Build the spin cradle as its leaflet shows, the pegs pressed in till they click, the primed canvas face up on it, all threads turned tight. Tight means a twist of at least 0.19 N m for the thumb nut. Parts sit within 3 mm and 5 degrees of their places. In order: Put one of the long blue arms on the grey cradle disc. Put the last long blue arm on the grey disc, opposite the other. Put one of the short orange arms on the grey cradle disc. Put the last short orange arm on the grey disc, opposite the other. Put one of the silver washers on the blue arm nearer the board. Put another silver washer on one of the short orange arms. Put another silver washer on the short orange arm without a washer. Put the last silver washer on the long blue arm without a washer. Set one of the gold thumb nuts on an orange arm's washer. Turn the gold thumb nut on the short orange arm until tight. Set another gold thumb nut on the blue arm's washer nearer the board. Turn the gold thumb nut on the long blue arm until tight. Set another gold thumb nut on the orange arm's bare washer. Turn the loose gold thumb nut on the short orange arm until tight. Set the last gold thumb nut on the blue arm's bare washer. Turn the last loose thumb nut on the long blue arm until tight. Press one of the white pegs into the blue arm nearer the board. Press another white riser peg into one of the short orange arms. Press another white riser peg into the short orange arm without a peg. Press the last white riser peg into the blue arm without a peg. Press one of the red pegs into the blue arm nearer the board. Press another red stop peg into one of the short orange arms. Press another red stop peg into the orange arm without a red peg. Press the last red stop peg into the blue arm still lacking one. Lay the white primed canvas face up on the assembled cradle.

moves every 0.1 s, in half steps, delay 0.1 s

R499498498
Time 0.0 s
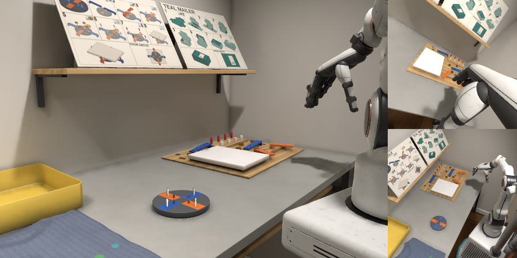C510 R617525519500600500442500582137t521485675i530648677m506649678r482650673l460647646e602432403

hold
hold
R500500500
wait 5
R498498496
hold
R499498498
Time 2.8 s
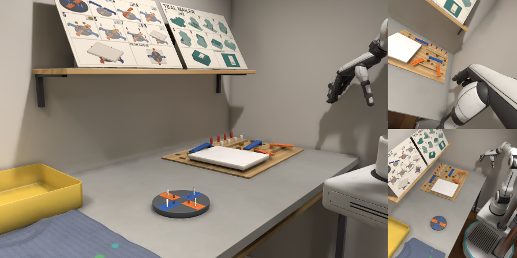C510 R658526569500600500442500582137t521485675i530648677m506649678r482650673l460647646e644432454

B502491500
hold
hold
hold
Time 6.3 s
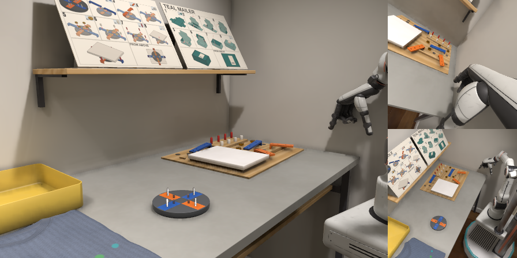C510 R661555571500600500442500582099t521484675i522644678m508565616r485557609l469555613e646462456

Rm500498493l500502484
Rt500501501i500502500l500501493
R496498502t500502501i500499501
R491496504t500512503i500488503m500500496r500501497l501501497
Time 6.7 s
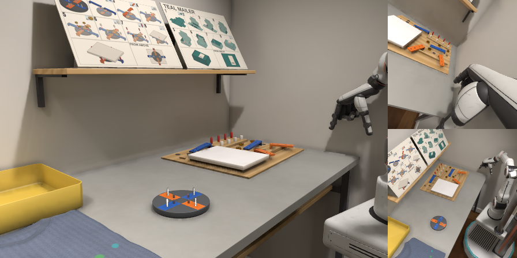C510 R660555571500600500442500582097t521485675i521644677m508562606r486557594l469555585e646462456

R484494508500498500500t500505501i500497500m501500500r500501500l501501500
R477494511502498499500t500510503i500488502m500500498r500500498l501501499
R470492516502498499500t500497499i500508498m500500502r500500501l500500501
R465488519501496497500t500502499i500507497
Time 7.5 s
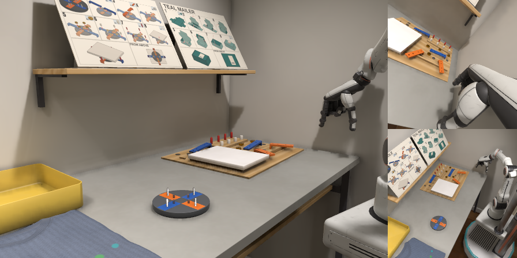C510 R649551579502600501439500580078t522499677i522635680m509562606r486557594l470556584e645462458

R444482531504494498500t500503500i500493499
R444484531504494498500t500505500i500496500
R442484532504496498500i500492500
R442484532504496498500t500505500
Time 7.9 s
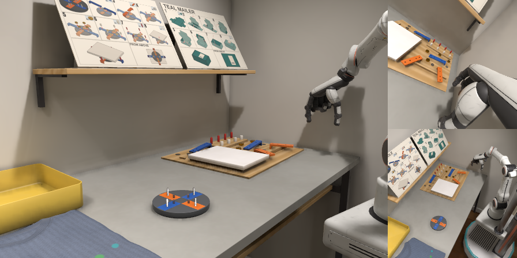C510 R636547586504600503436501577070t522504677i522628678m509562606r486557594l470556585e644463462

R442488532504496498500t500508500i500491500
R442492532504494500500t500506500i500495500
R442494532503494501500t500509500i500496500
R442494532502496499500t500505500i500495500
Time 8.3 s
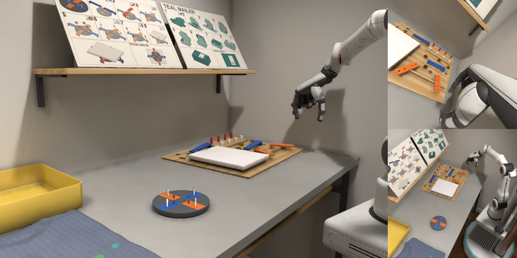C510 R623545594506600504434501575057t522512677i522618678m509562606r486557594l470556585e643464468

R442498532504496498500t500509500
R440500533506494499500t499505500i499495500
R442502532504494500500t499508500i499495500
R444504531504496498500t500504500i500494500
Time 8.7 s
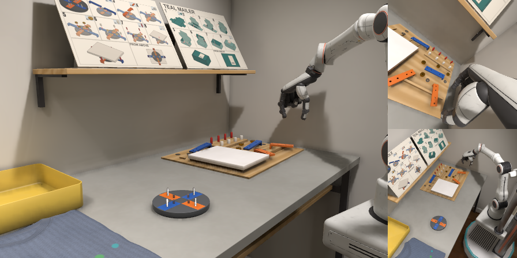C510 R609545603507600506430501572044t521522677i521612678m509562606r486557594l470556585e639467477

R442508532504496498500t500508500i500494500
R442510532504494500500t500503500i500494500
R444510531504494500500t500504500i500494500
R444512531504496500500t500504499i500494499m500500499
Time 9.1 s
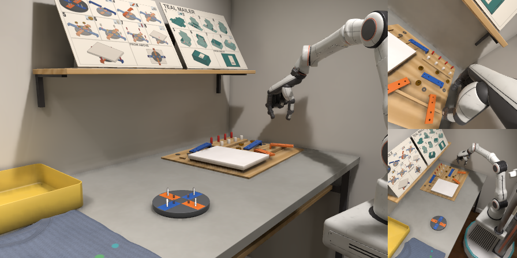C510 R596547610509599508428501569034t521528677i521605678m509562606r486557594l470556585e635471486

R444512531504496498500t501517497i502482496m500500496r500500497l501500497
R446512530504496498500t500502500i500499500m499500500r500500501l501500500
R448514530504496500500t500497501m500500502r500500501l500500501
R453518527504494500500
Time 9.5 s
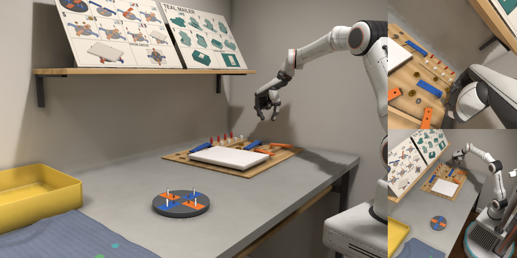C510 R585550617510599509426501567017t522539675i523594676m509562603r486557592l470556583e631475493

R466524521
R476530516503498501500
R487530511
R496526506
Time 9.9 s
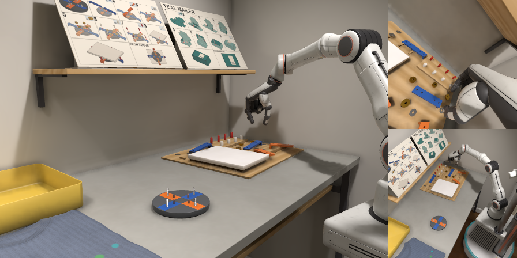C510 R576556623510599511424501565028t521532677i522601678m509562606r486557594l469556585e627480500

R503520501
R504514498
hold
hold
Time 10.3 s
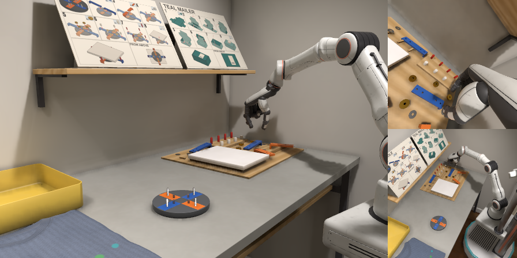C510 R576560623510599511424500565028t521532677i522601678m509562606r486557594l469556585e627481500

hold
hold
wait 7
R497510495
R495526489500498500500
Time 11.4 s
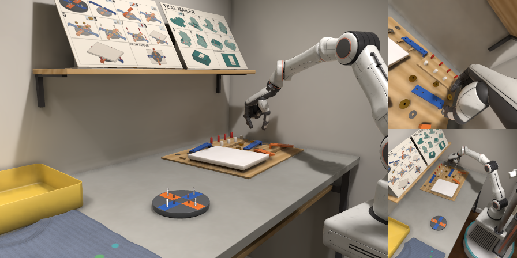C510 R576561623510599512424500565028t521532677i522601678m509562606r486557594l469556585e627481500

R489544481
R485554478500498500500
R484556476500496500500
R487548482
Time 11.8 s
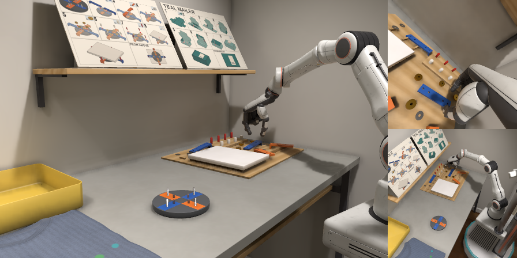C510 R574570620510599511423500564028t521532677i522601678m509562606r486557594l469556585e626481500

R492536488
R499524494
R501510497
R501502497
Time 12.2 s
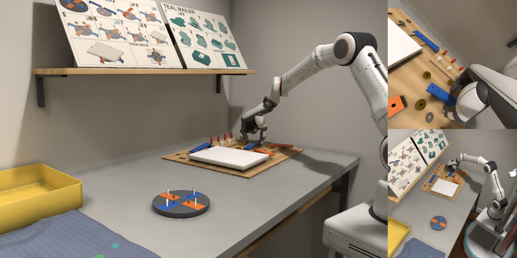C510 R572578618510599511422500563028t521532677i522601678m509562606r486557594l469556585e625481500

hold
hold
hold
R500502500
R500504500
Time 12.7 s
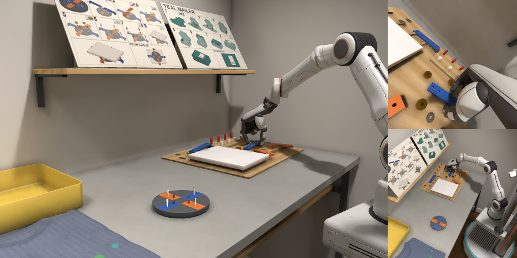C510 R571579618510599511422500563028t521532677i522601678m509562606r486557594l469556585e625481500

R501506497
R501506497
R500506500
R501498497
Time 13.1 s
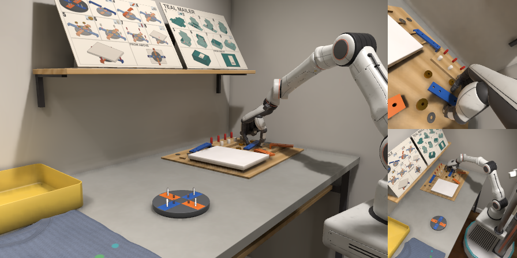C510 R571580618510599512422500563028t521532677i522600678m509562606r486557594l469556585e624482501

hold
R502498499
hold
hold
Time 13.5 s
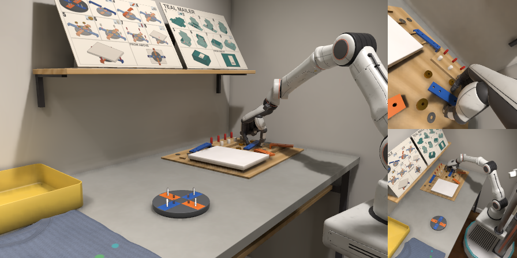C510 R571580618510599511422500563028t521532677i522601678m509562606r486557594l469556585e624482501

hold
Ri499500500
R501496497t500503500i500497500
Rt500506500i500494500
Rt500505500
Rt500504500i500494500
Rt500504500i500494500
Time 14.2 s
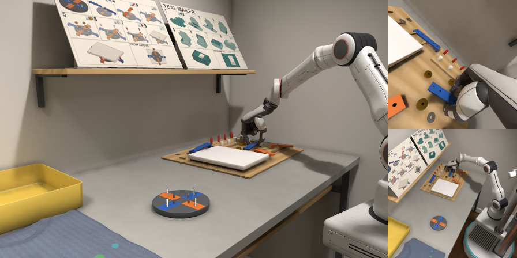C510 R571580618510599511422500563021t522537677i522596678m509562606r486557594l469556585e625481500

Rt500504500i500494500
Rt500504500i500494500
Rt499504500i500494500
Rt500507498i501491497m500500499
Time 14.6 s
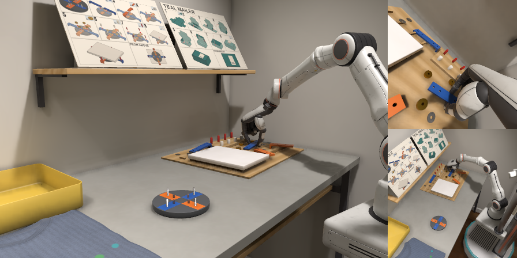C510 R571580618510599511422500563014t522541677i522590679m509562606r486557594l469556585e625481501

Rt502524492i504476491m500500496r500500496l501500497
Rt505539485i507463484m500499495l501501496
Rt505543482i507460481m500500495r500500496
Rt505543482i508459481m500500495r500500496l501501496
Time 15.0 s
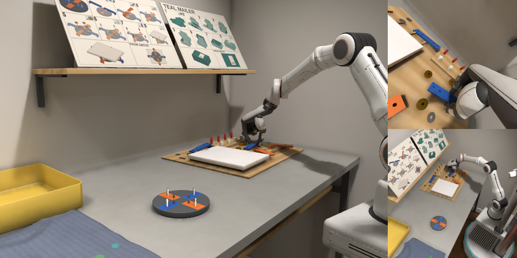C510 R571580618510599511422500563011t522543676i522587678m509562602r486557591l470556582e624482501

Rm500500495r500500496
Rt505542483m500500496r500501496l501501497
Rm500500496r500501496l500501497
Rm500500496r499501496l500501497
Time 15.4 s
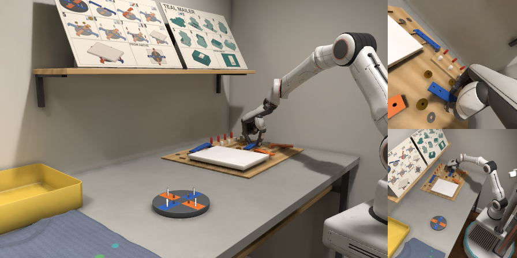C510 R571580618510599511422500563010t522543676i522587678m509562596r486557586l470557578e625481501

R500496500m500500496r499501496l500501497
R499482498m500501496l500501497
R499466494
R495444480m500502498r500502498
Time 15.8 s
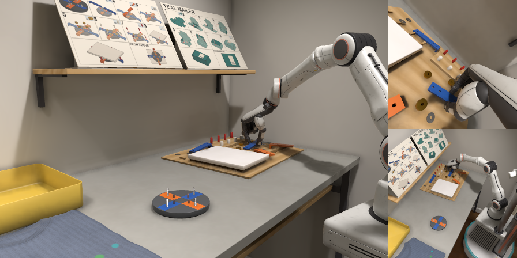C510 R571579618510599511422500563010t522543676i522587678m509562591r486559581l469559574e625481500

R486432462498500501500
R473438431
R461454404498500501500
R455466388496500502500
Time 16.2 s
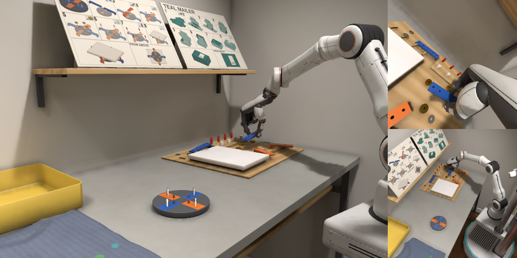C510 R567565606509599511422500563011t522543676i522587678m510564589r486560580l469559573e626472487

R454470385
R455472384496502502500
R455474384495502503500
R455476384494500501500
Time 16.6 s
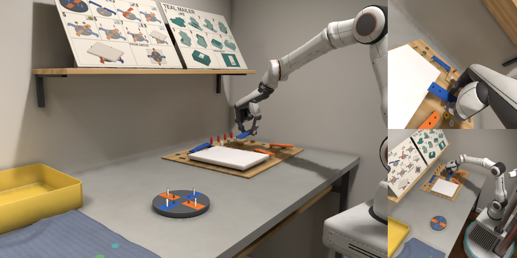C510 R556559582507599510423499564011t522543676i522587678m510564589r486560580l469559573e629465469

R453478383494500501500
R453482383
R454486385495500503500
R454490385
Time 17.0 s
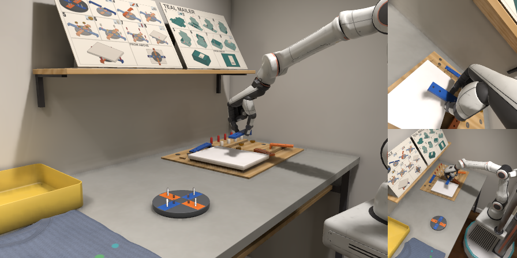C510 R547555559506599508423500564011t522543676i522587678m510564589r486560580l469559573e633462458

R455494382494500501500
R455498382
R453502383495500503500
R454506385
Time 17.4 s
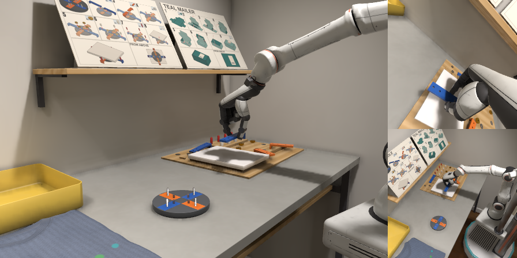C510 R535554531505600506424500565011t522543676i522587678m510564589r486560580l469559573e640461448

R455510384495500503500
R455514382
R454516385495500503500
R454518385
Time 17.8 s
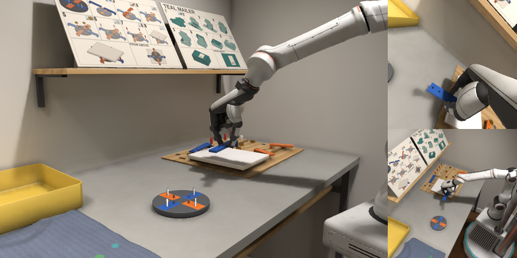C510 R526556508504600504424500565011t522543676i522587678m510564589r486560580l469559573e642461447

R454520385495500503500
R455518388495500503500
R456520390495500503500
R465530408
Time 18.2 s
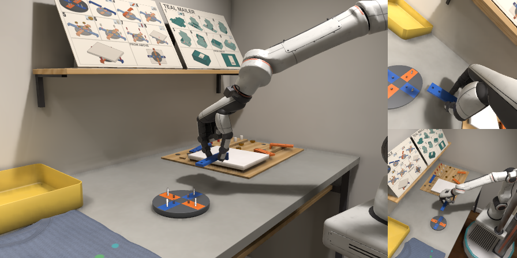C510 R515561483502600502424500565011t522543676i522587678m510564589r486560580l469559573e638461447

R474540432496500500500
R487540464
R496532487496500502500
R502518499
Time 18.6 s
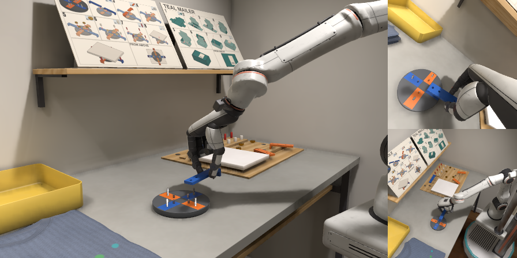C510 R509569467502600500425502566011t522543676i522587678m510564589r486560580l469559573e630462447

hold
hold
hold
hold
